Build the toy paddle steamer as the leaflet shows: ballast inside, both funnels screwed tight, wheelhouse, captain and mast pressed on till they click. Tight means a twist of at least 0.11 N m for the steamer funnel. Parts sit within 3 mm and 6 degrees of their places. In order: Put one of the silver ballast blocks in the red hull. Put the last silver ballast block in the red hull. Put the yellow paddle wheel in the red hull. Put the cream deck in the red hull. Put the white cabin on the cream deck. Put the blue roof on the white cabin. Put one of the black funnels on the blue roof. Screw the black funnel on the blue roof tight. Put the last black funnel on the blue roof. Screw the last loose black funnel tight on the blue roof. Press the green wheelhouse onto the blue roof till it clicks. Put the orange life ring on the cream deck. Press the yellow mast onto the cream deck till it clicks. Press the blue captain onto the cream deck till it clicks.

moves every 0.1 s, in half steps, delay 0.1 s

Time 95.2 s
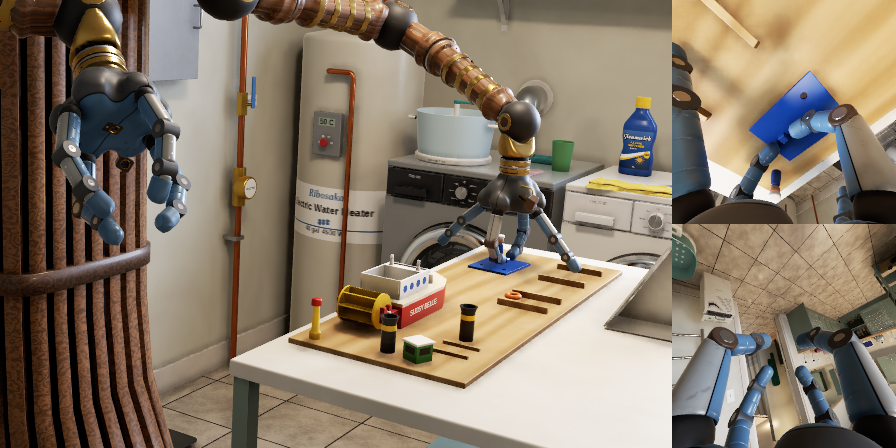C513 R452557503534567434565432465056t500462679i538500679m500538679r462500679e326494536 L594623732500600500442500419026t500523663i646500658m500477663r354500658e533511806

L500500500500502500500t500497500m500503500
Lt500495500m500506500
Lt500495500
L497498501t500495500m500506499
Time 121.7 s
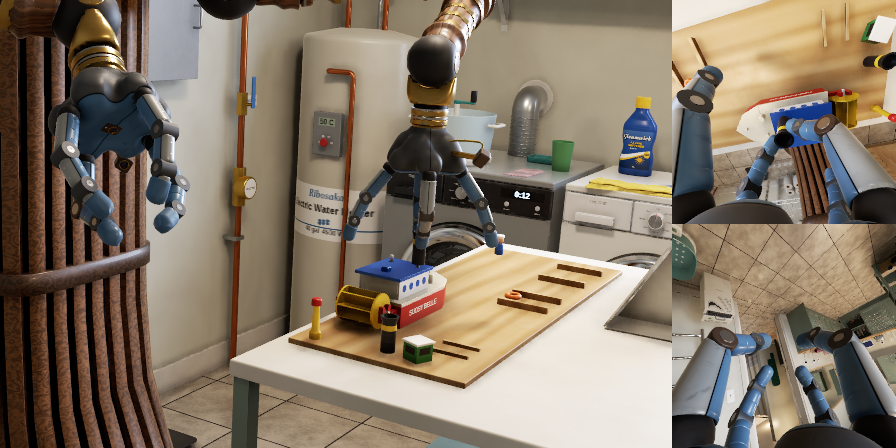C513 R452557502534567434565432465056t500462679i538500679m500538679r462500679e326494536 L542592642500600500501500400016t500518679i616500677m500481679r384500677e561484738

L498500504500494500500t500501500m500499500
L500500504500492500500t500502500m500499500
L501500503500482500500t500502499m500498499
L499500502500466500500t500503500m500497500
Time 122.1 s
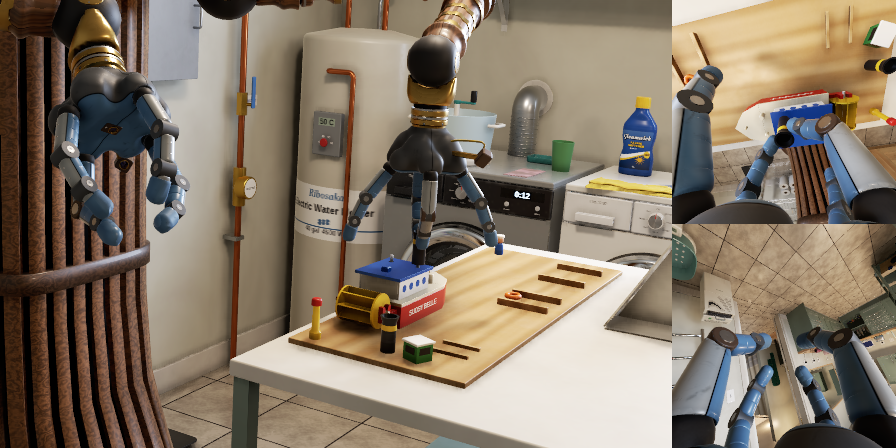C513 R452557502534567434565432465056t500462679i538500679m500538679r462500679e326494536 L542592642500600500507500400020t500520679i616500677m500480679r384500677e561484738

L499500502498440499500t500506500i511500494m500494500r489500494e500502496
L498500504498420499500i517500491m500495500r483500491
L498498504500412500500i520500488m500497500r480500488e501504498
L499498502500410500500i516500489r484500489
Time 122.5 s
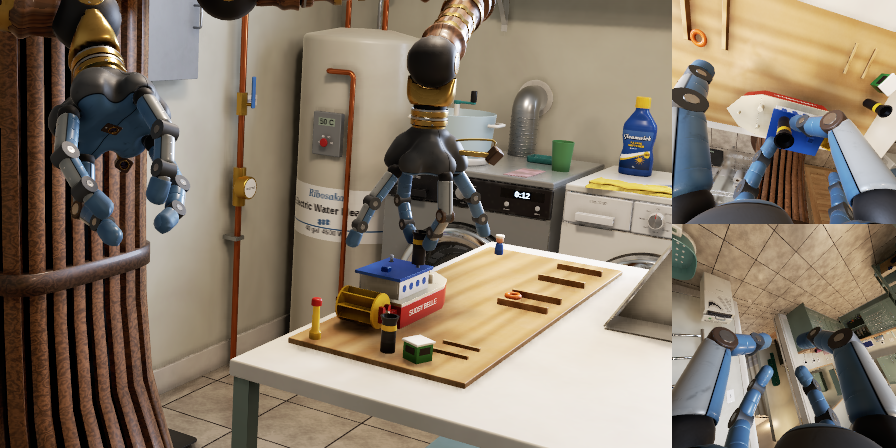C513 R452557502534567434565432465056t500462679i538500679m500538679r462500679e326494536 L542592642500600500554500416031t500525679i628500671m500475679r371500671e561485738

L499500502500408500500i514500490r487500490e501504498
L499500502500408500500i510500492r491500493
L499498502500410500500r494500495e501504498
L498500504500410500500
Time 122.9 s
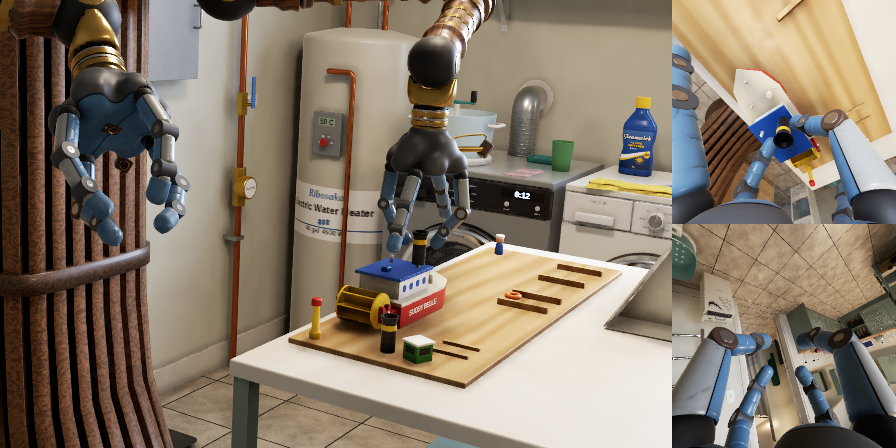C513 R452557502534567434565432465056t500462679i538500679m500538679r462500679e326494536 L542592642500600501596500471032t500526679i644500659m500474679r356500659e561486738

L500500504500408500500e501506498
L501500503500406500500
L499500502500406500500e501506498
L498500504500406500500
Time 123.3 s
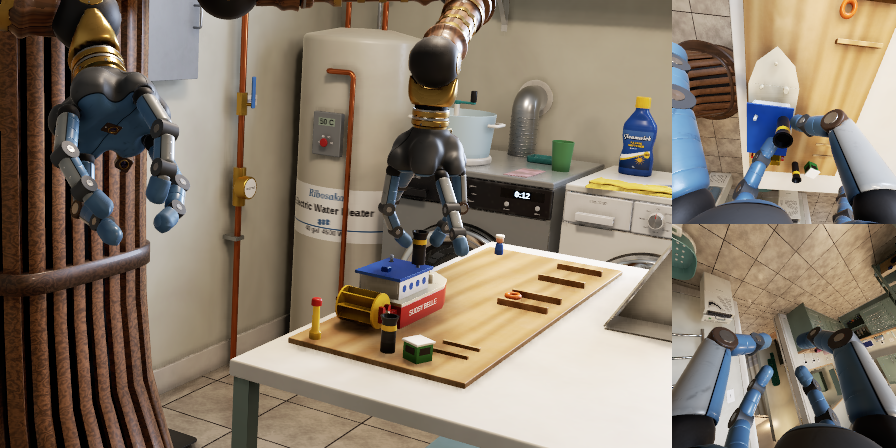C513 R452557502534567434565432465056t500462679i538500679m500538679r462500679e326494536 L542592642500600500591500542032t500526679i645500658m500474679r354500658e561487738

L498498504500406500500e500502500
L498498504500406500500
L499500502500406500500
L501500503500408500500e501508498
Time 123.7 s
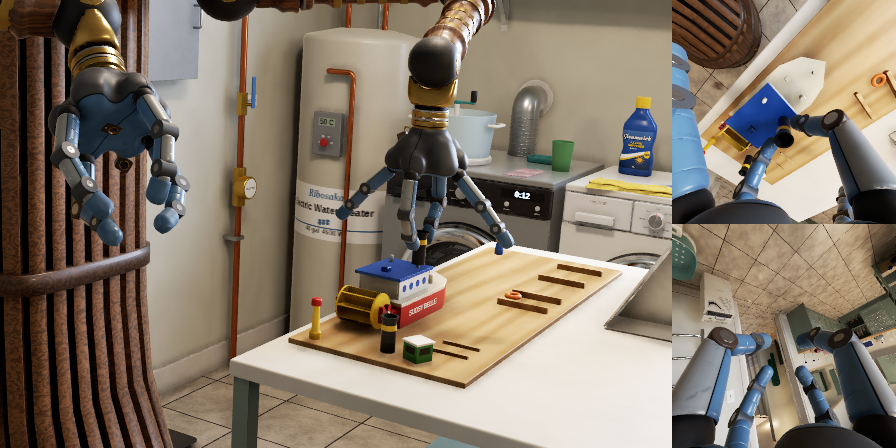C513 R452557502534567434565432465056t500462679i538500679m500538679r462500679e326494536 L541592642500600500540500592032t500526679i645500658m500474679r354500658e561488739

L500500504500410500500
L498498504500410500500e500506496
L499500502500410500500
L499498502498410499500e500508500
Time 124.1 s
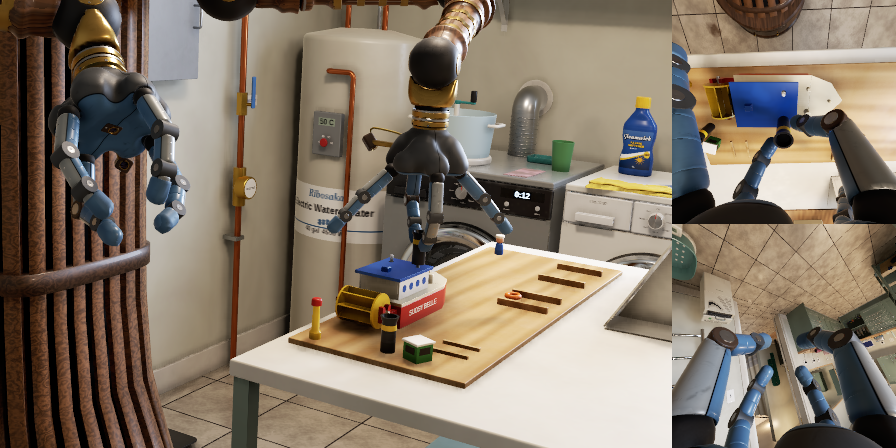C513 R452557502534567434565432465056t500462679i538500679m500538679r462500679e326494536 L542593642500600500479499598032t500526679i645500658m500474679r354500658e561489739

L498500504498410499500
L498500504500410500500e501510498
L499500502500410500500
L501498503500410500500e501506498
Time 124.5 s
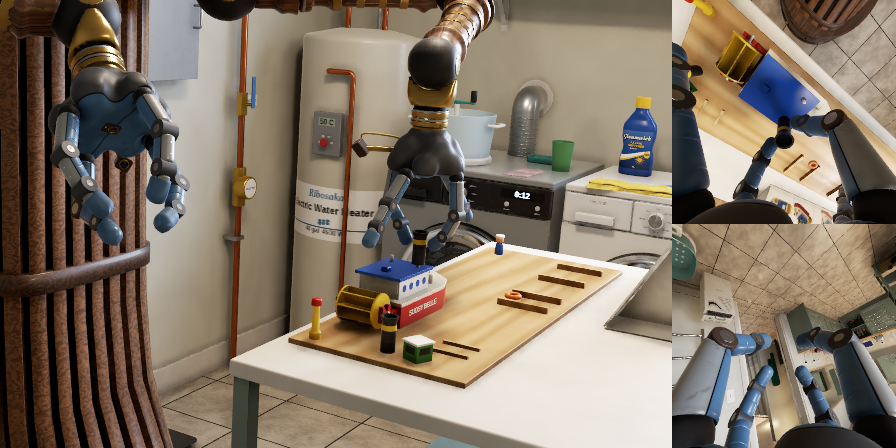C513 R452557502534567434565432465056t500462679i538500679m500538679r462500679e326494536 L542593642500600500416500554032t500526679i645500658m500474679r354500658e561491740

L498500504500410500500
L498500504500410500500e501508503
L498500504498410499500
L501498503498410499500e499508497
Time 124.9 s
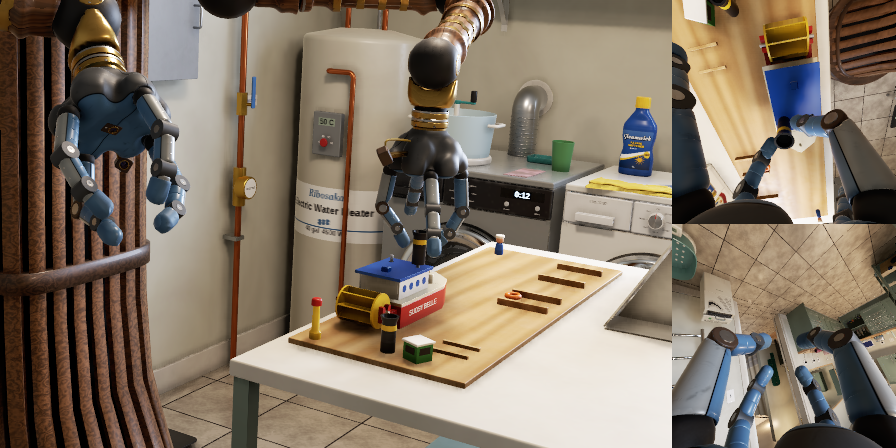C513 R452557502534567434565432465056t500462679i538500679m500538679r462500679e326494536 L542593642500600500400500495032t500526679i645500658m500474679r354500658e561492740

L498500504500410500500
L499498502500410500500e501508498
L499498502500420500500
L498500504500454500500
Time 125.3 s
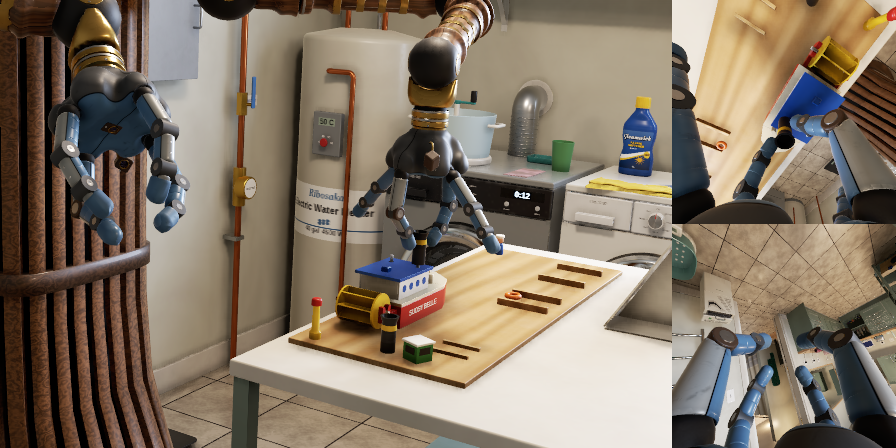C513 R452557502534567434565432465056t500462679i538500679m500538679r462500679e326494536 L542593642500600500427500432032t500526679i645500658m500474679r354500658e561494741

L498500504498486499500
hold
hold
Lt500499500
L499498502500502500500t500495500m500505500
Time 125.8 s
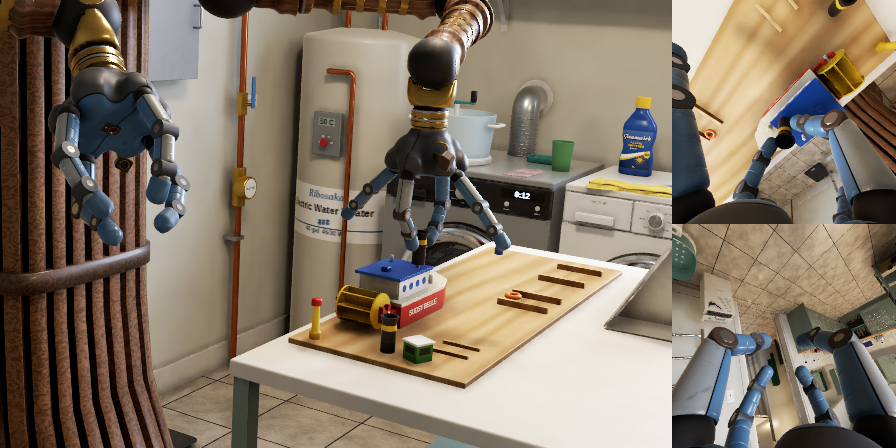C513 R452557502534567434565432465056t500462679i538500679m500538679r462500679e326494536 L542593642500600500443500418032t500526679i645500658m500474679r354500658e561495741

L497498501500504500500
L497498501500504500500t500495500m500505500
L498498504500508500500t500495500m500505500
L498498504500518500500t500495500m500505500
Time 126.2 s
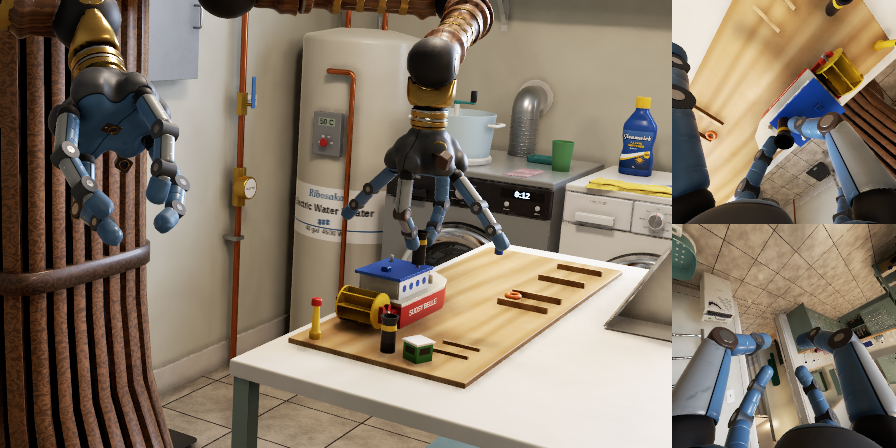C513 R452557502534567434565432465056t500462679i538500679m500538679r462500679e326494536 L541593642500600500441500419023t500521679i645500658m500479679r354500658e561495741

Re508502497 L499500502500534500500t500497500m500506500e501494494
L499500502500560500500t500497498m500504497
L498500504500584500500t500494496i495500504m501510494r505500504e500494496
L500500504500592500500t500490494i492500506m501515490r508500506
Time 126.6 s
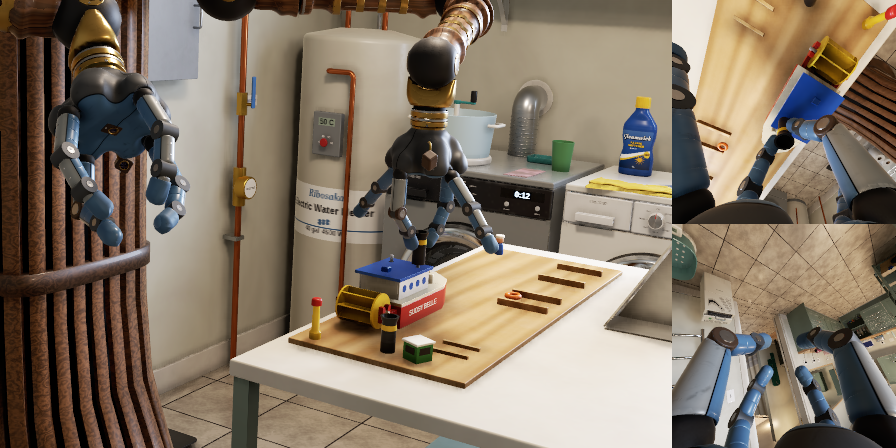C513 R452557503534567434565432465056t500462679i538500679m500538679r462500679e326494536 L541593642500600500421500439018t500518680i645500658m499481680r354500658e561494741

L500498504500594500500i492500506r508500506e500492491
L500498504500594500500t500490495i492500506m501515492r508500506
L499498502500594500500i492500506r508500506e501490494
L499498502500594500500i492500505r508500505
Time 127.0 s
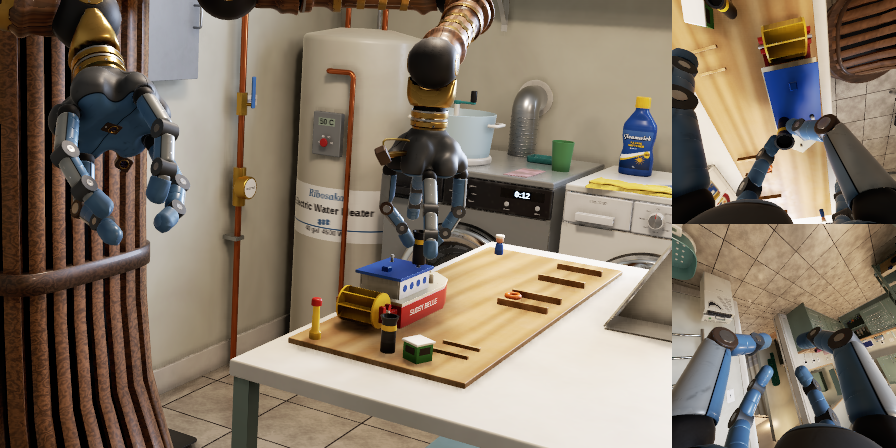C513 R452557502534567434565432465056t500462679i538500679m500538679r462500679e326494536 L542593642500600500400500507016t500518679i637500664m499482679r363500664e561492740

L499498502500594500500i492500505r508500505e500494491
L498498504500592500500i492500505m502515492r508500505
L499498502500592500500i492500505r508500505e501494498
L499498502500594500500i492500504r508500504
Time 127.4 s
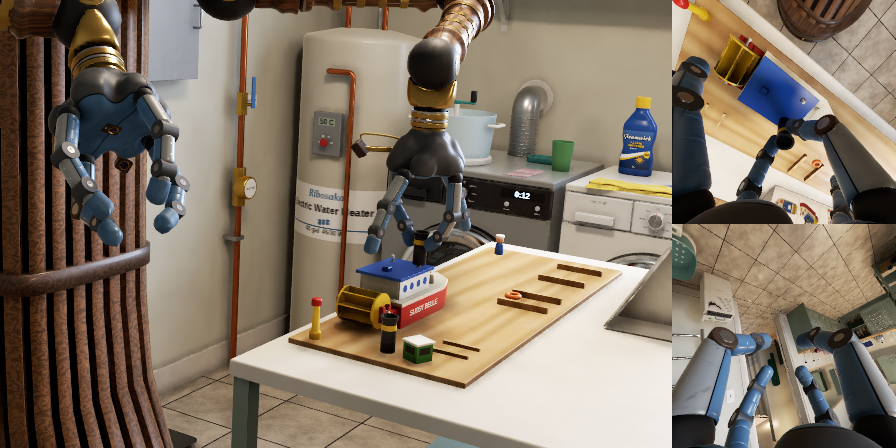C513 R452557503534567434565432465056t500462679i538500679m500538679r462500679e326494536 L541593642500600500424500565016t500517679i629500670m499481679r371500670e561490740

L499498502500594500500i491500504r509500504e500494491
L498498504500594500500
L498498504500594500500e500494491
L499498502500594500500
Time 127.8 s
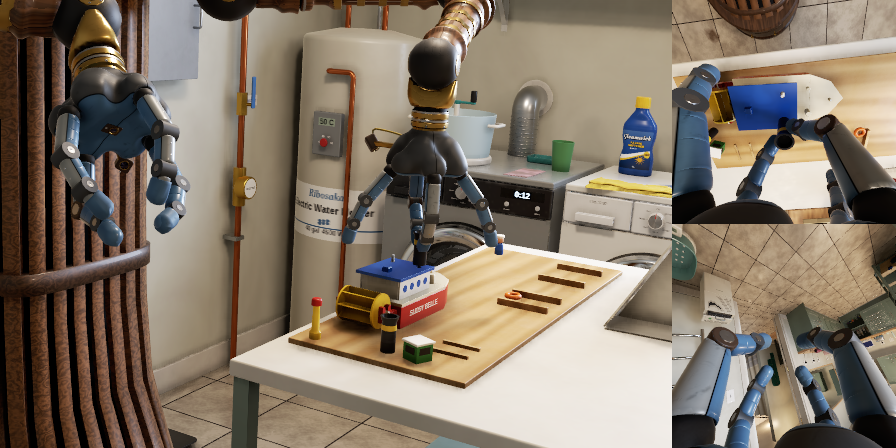C513 R452557502534567434565432465056t500462679i538500679m500538679r462500679e326494536 L542593642500600500496500600016t500518679i618500676m499481679r382500675e561489739

L499498502500594500500e500496491
L498498504500594500500
L498498504500594500500e500498496
L498498504500594500500e501492498
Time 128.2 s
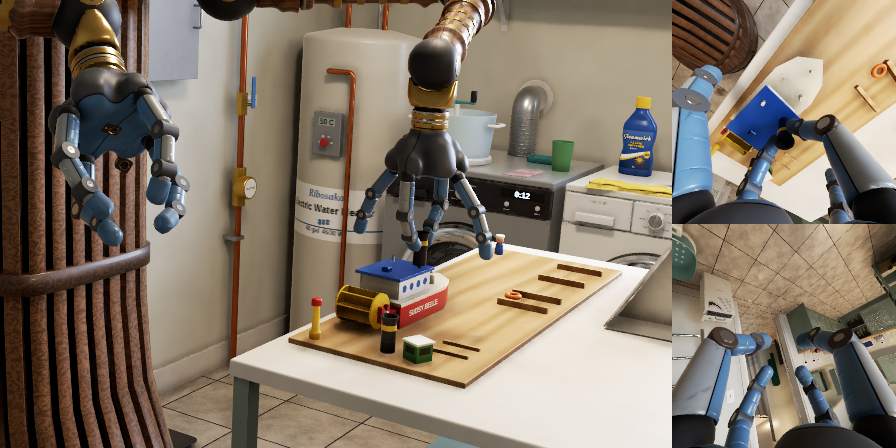C513 R452557502534567434565432465056t500462679i538500679m500538679r462500679e326494536 L542593642500600501556500583016t500518679i616500676m499482679r383500676e561488738

L498498504500592500500
L499500502500592500500e501496498
L499498502498594499500
L498498504500594500500e500496496
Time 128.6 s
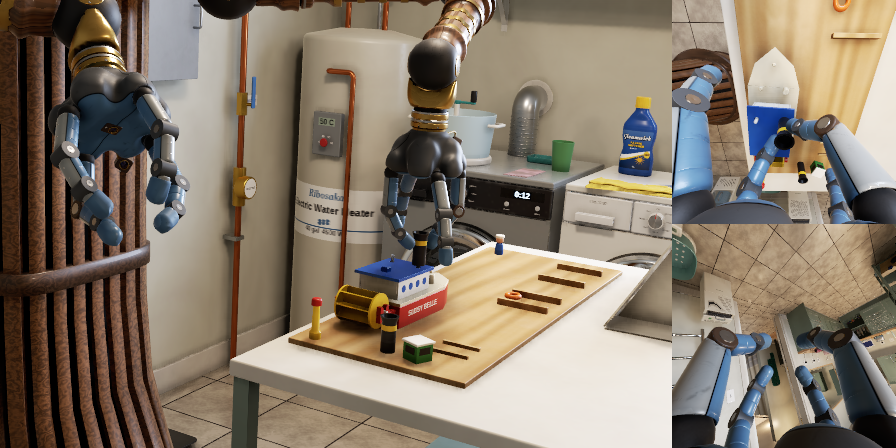C513 R452557502534567434565432465056t500462679i538500679m500538679r462500679e326494536 L542593642500600501599500516016t500518679i616500676m500482679r383500676e561487738

L498500504500594500500
L499498502500594500500e500494496
L499498502500594500500
L498500504500594500500e500498496
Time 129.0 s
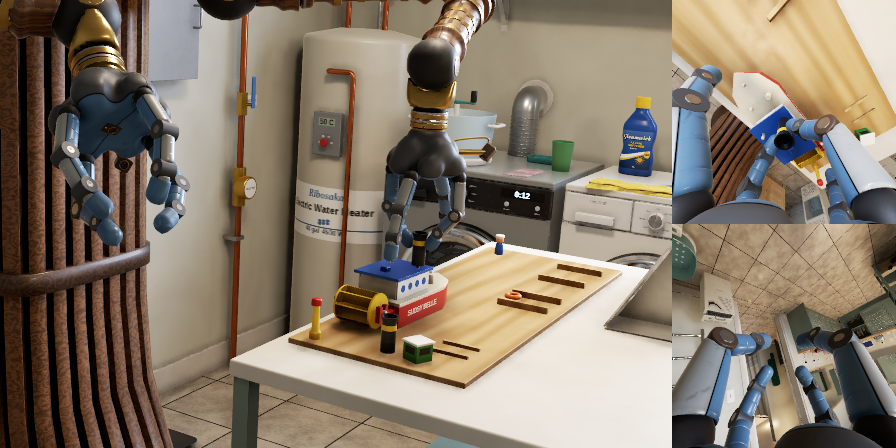C513 R452557502534567434565432465056t500462679i538500679m500538679r462500679e326494536 L542593642500600500584500446016t500518679i616500676m500482679r383500676e561485737

L498500504499594502500
L498500504500594500500e501500498
L498498504500584500500
L498500504500548500500
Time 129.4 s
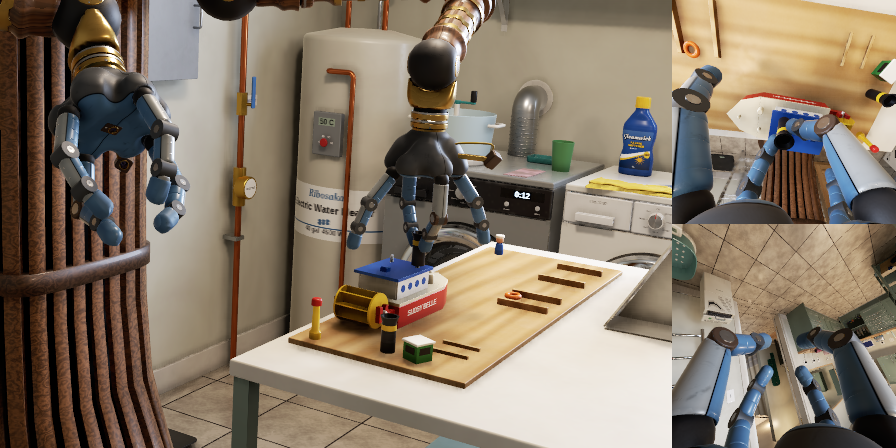C513 R452557502534567434565432465056t500462679i538500679m500538679r462500679e326494536 L542593642500600500527500404016t500518679i616500676m500482679r383500676e561485737

L500500504500514500500
L500498504
hold
Lt500493496i499500501m502511494r501500501
L499498502500498500500t500498499i500500501m500503499r501500500
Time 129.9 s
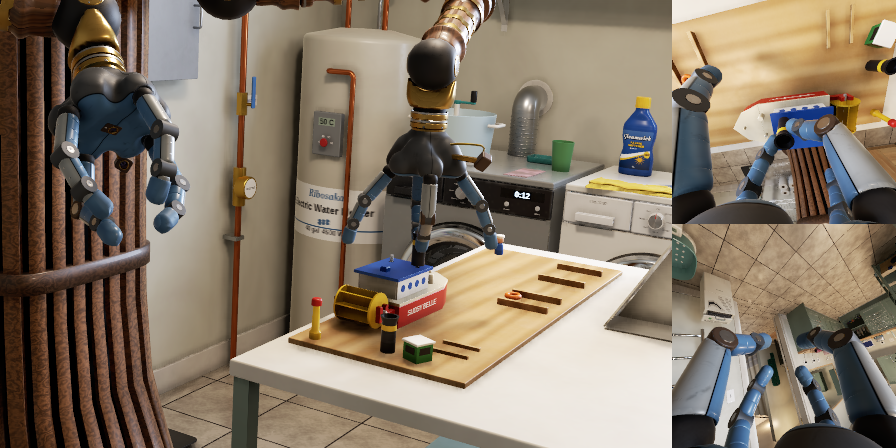C513 R452557502534567434565432465056t500462679i538500679m500538679r462500679e326494536 L541593642500600500505500400016t500518679i616500676m500482679r383500676e561485737

L499498502500496500500t500501500i501500500m500499500r499500500e500494496
L499500502498496499500t500501500i500500499m500499500r499500500
L498500504500492500500t500502500m500498500
L500498504500480500500t500503500m500498500
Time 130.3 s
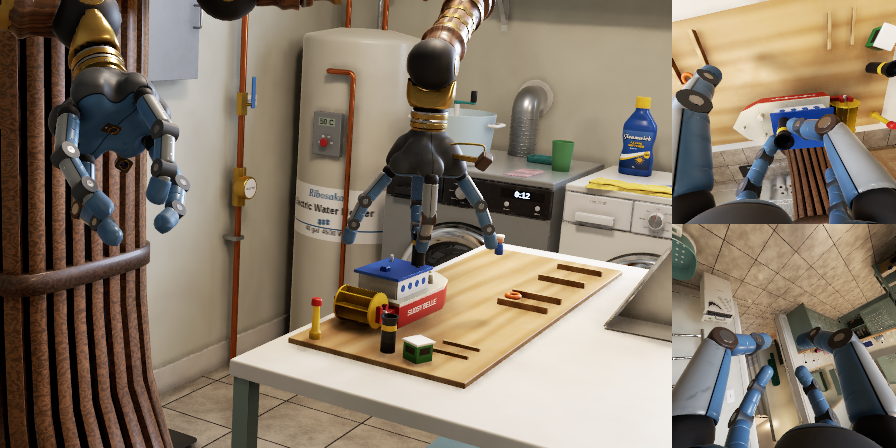C513 R452557503534567434565432465056t500462679i538500679m500538679r462500679e326494536 L541593642501600500507500400019t500519679i616500676m500480679r383500676e561484737

L499500502500464500500t500506500i509500496m500494500r492500496
L499500502500438500500i518500491r483500490e502504501
L499498502500416500500i523500487m500496500r481500489
L498498504500408500500i518500488r482500488e501504498
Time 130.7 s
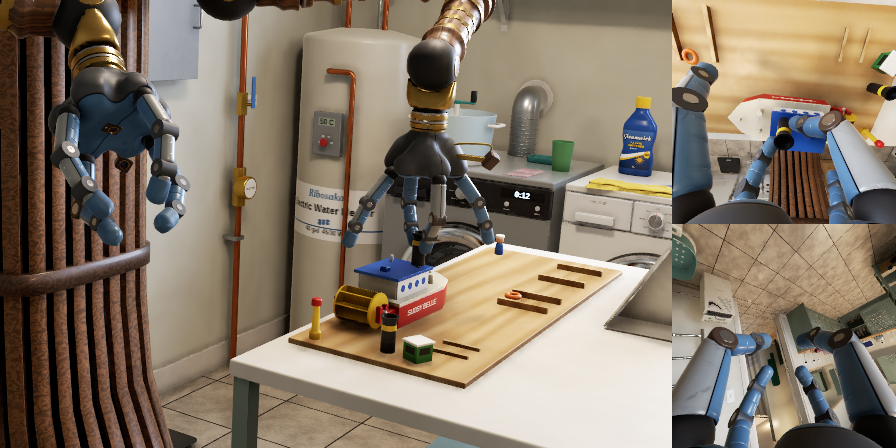C513 R452557502534567434565432465056t500462679i538500679m500538679r462500679e326494536 L542593642500600500537500407029t500525679i624500673m500476679r376500673e561485737

L498500504500406500500i512500491r488500491
L499498502500406500500i507500494r491500493e501506498
L499498502500406500500i505500496
L499498502500406500500e501506498
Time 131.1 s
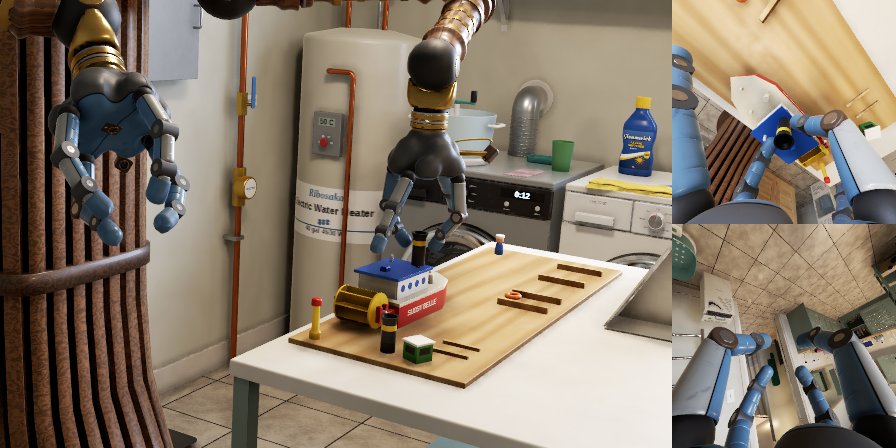C513 R452557502534567434565432465056t500462679i538500679m500538679r462500679e326494536 L541593642500600500589500455032t500526679i643500660m500474679r357500660e561486738

L498500504498406499500r499500499
L500498504501408498500e500502496
L499498502500408500500
L500498500500406500500e501504498
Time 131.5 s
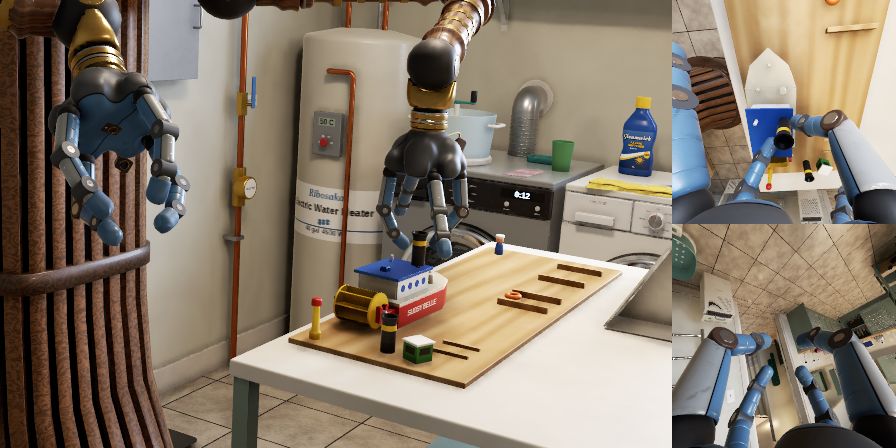C513 R452557503534567434565432465056t500462679i538500679m500538679r462500679e326494536 L541593642500600500597500525032t500526679i646500658m500474679r355500659e561487738

L498498504500406500500r498500498
L500498504500406500500e501506503
L500500504500406500500
L499500502500408500500e501508498
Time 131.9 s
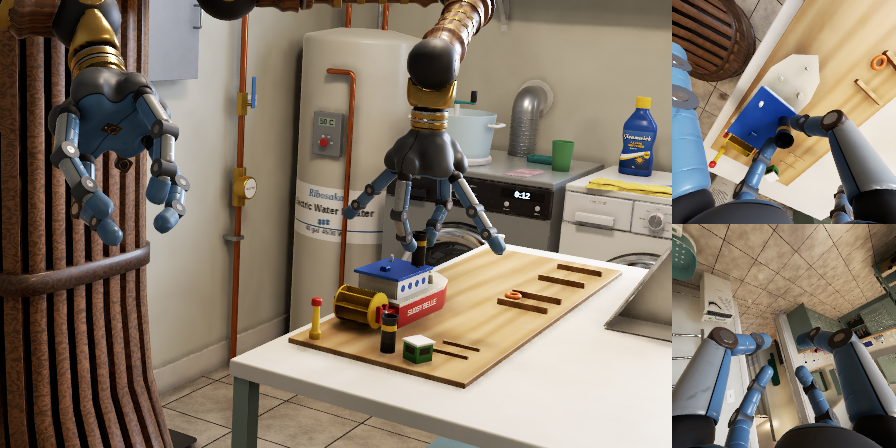C513 R452557502534567434565432465056t500462679i538500679m500538679r462500679e326494536 L541593642500600500555500584032t500526679i646500658m500474679r356500659e561488738

L499500502500408500500
L498498504500406500500e501506503
L498498504500406500500
L498498504500406500500e501506503
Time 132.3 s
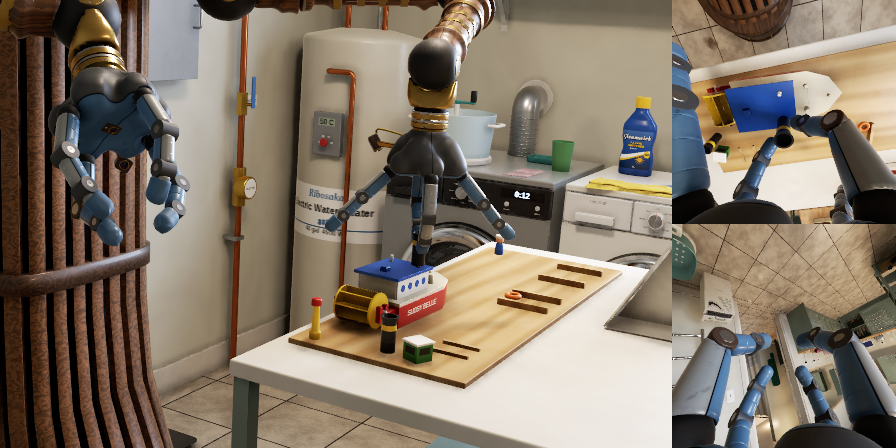C513 R452557502534567434565432465056t500462679i538500679m500538679r462500679e326494536 L542593642500600500486500599032t500526679i646500658m500474679r356500659e561489739

L499500502498406499500
L499498502498408499500e500504500
L498498504500408500500
L501498503500406500500e501510503
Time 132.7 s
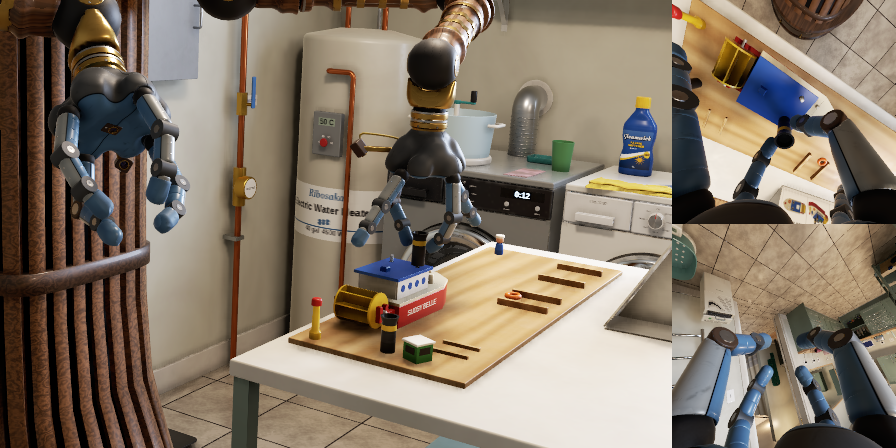C513 R452557502534567434565432465056t500462679i538500679m500538679r462500679e326494536 L541593642500600500429500571032t500526679i646500658m500474679r356500659e561490739

L501498503500406500500
L498500504500408500500e501510503
L498500504498408499500
L499498502498406499500e500510500
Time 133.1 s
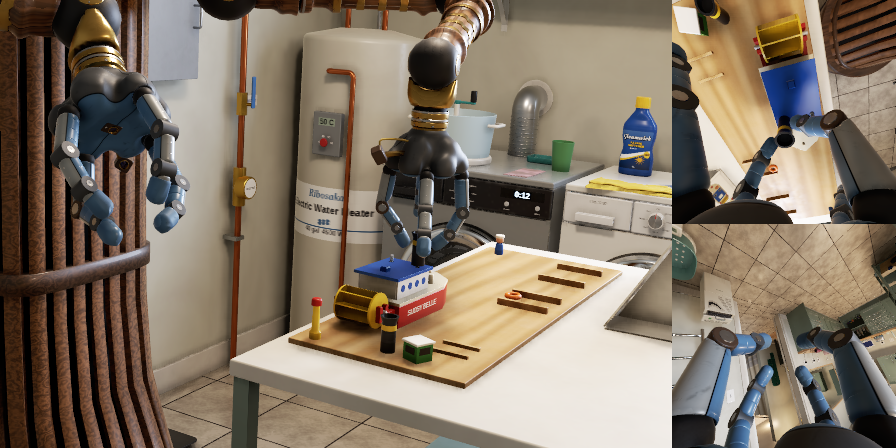C513 R452557502534567434565432465056t500462679i538500679m500538679r462500679e326494536 L542593642500600500400500506032t500526679i646500658m500474679r356500659e561492740

L499498502500406500500
L498498504500406500500e500508496
L498500504500418500500
L499498502498456499500
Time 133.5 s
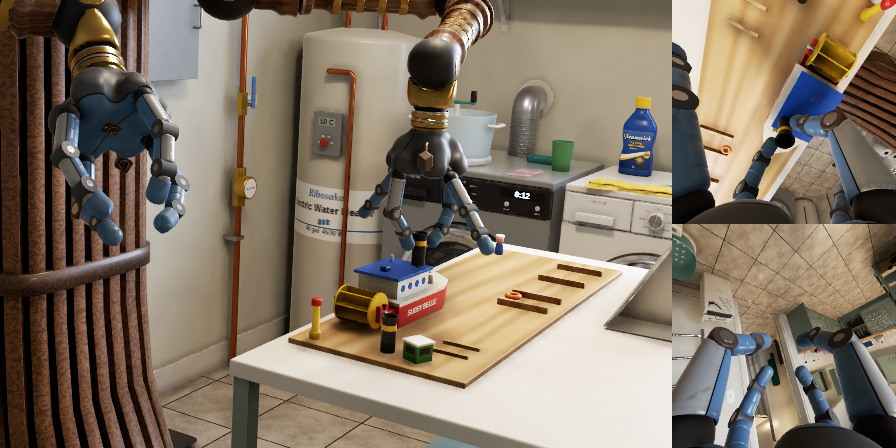C513 R452557502534567434565432465056t500462679i538500679m500538679r462500679e326494536 L542593642500600500428500431032t500526679i646500658m500474679r356500659e561494741

L499498502
L498500504500500500500
hold
hold
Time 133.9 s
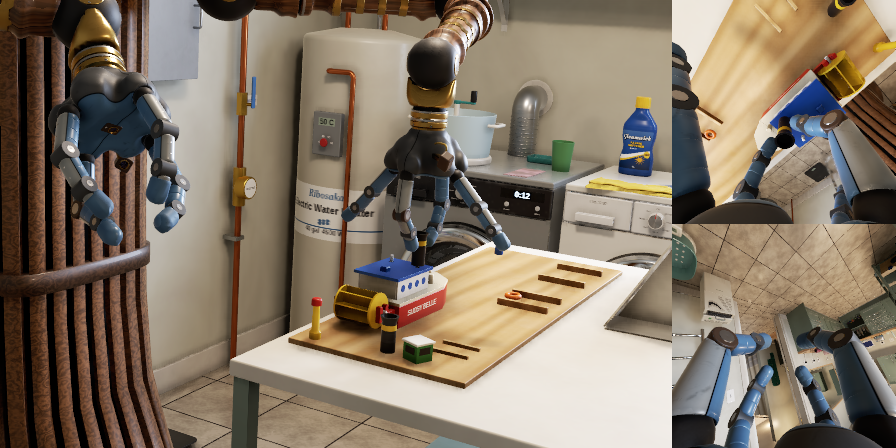C513 R452557502534567434565432465056t500462679i538500679m500538679r462500679e326494536 L542593642500600500443500418032t500526679i646500658m500474679r356500659e561495741

L498498504500502500500t500498500m500502500r498500498
L498498504500504500500t500494500m500506500
L498500504500506500500
L498500504500508500500t500494500m500506500
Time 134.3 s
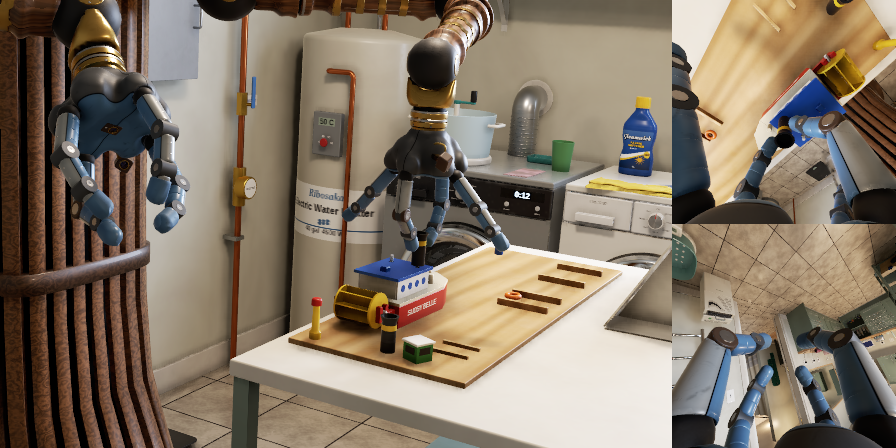C513 R452557502534567434565432465056t500462679i538500679m500538679r462500679e326494536 L541593642500600500441500419025t500522679i646500658m500477679r357500660e561495741

L498500504500518500500t500494500m500506500e501494498
L498498504500534500500t500500499m500506499
L498500504500560500500t500497498m500503498
L498500504500582500500t500493496i498500501m500508495r499500499e501494498
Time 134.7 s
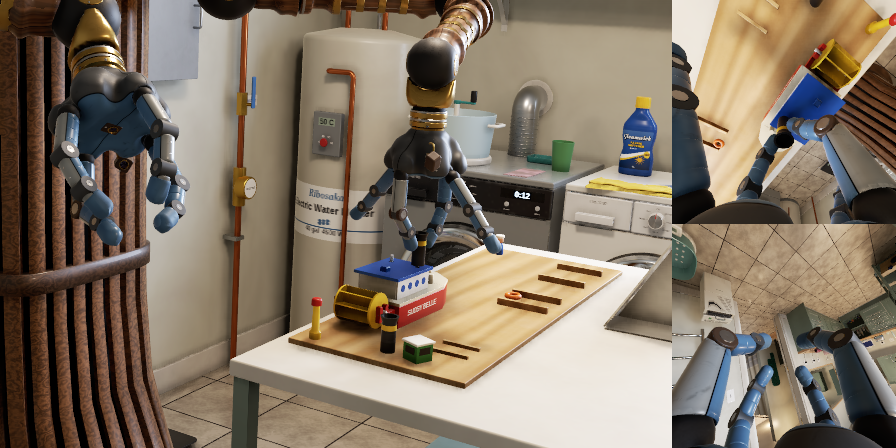C513 R452557502534567434565432465056t500462679i538500679m500538679r462500679e326494536 L541593642500600500425500433019t500520680i646500658m500481680r357500660e561494741

L499498502499592502500t500489495i494500505m501513492r502500502
L499500502500594500500t500488494i492500506m501516491r507500505e501488494
L499498502500594500500i492500506r509500507
L499498502500594500500i492500506r508500506e501492498
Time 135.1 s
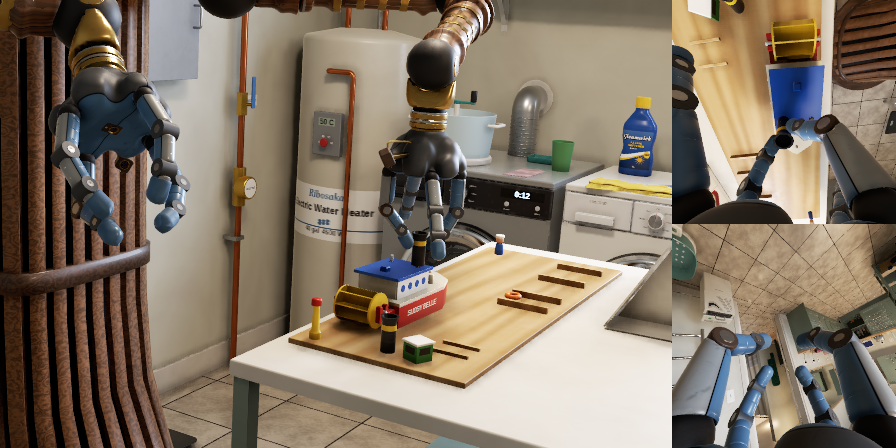C513 R452557502534567434565432465056t500462679i538500679m500538679r462500679e326494536 L541593642500600500400500498016t500518679i640500663m499482679r362500664e561493740

L501498503500594500500i492500506r508500505
L500498504500594500500i492500505r508500505e500492496
L498498504500594500500i492500505m502516491r507500504
L499498502500594500500t500490495i492500505r508500504e501494498
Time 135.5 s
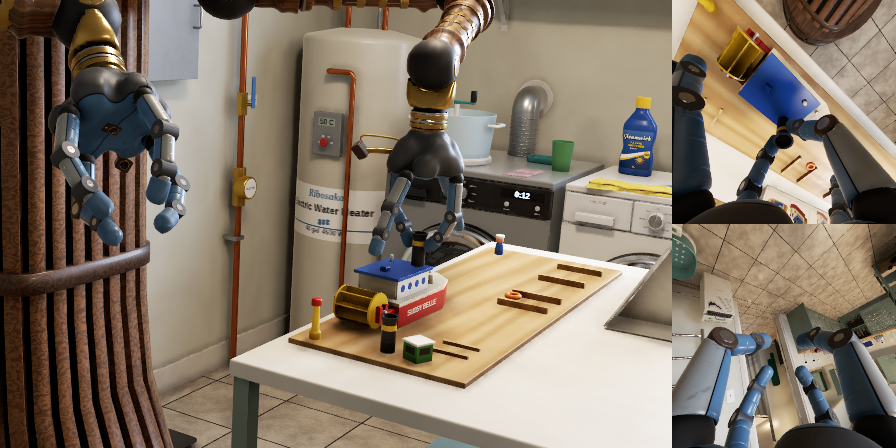C513 R452557502534567434565432465056t500462679i538500679m500538679r462500679e326494536 L541593642500600500419500558016t500518679i631500669m499482679r371500670e561491740

L499498502500592500500i492500505r507500504
L499498502500592500500i491500505r507500503e500492491
L498498504500594500500i493500504r506500503
L498498504500594500500e500494496
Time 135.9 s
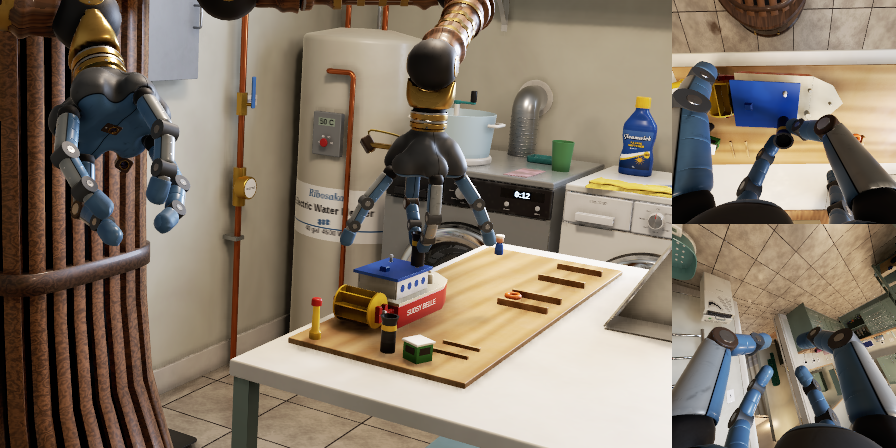C513 R452557503534567434565432465056t500462679i538500679m500538679r462500679e326494536 L541593642500600500486500599016t500518679i620500675m499482679r380500675e561489739

L498500504500594500500i497500501m502516491r503500501
L498500504500594500500e500496491
L500498504500594500500
L501498503500594500500e500496491
